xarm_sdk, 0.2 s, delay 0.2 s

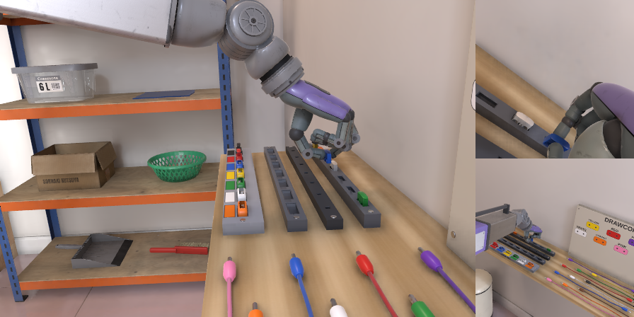R 746 323 42, 3 0 -100, 99 16 3, 0, tips 17 40 103, 19 59 103, 6 34 77, -8 29 70, -17 31 62. Base. Camera 740 -242 212, -22 94 -28, 98 21 -5
arm.set_servo_cartesian([746.4, 322.5, 41.5, 178.5, 0.0, 99.1])
arm.set_gripper_position(0)
arm.move_thumb(17.4, 40.2, 103.1)
arm.move_index(19.0, 59.4, 103.5)
arm.move_middle(6.3, 33.5, 76.9)
arm.move_ring(-8.1, 29.3, 69.9)
arm.move_little(-17.1, 31.2, 62.1)
base.move(0.0, 0.0, 0.0)

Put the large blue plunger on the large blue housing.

arm.set_servo_cartesian([663.2, 351.2, 44.9, 178.6, 0.0, 99.0])
arm.move_thumb(17.7, 41.4, 102.8)
arm.move_index(19.3, 58.9, 103.3)
arm.move_middle(6.3, 33.5, 76.6)
arm.move_ring(-8.4, 28.9, 69.2)
arm.move_little(-16.5, 31.3, 62.8)
base.move(0.1, 0.0, 0.0)
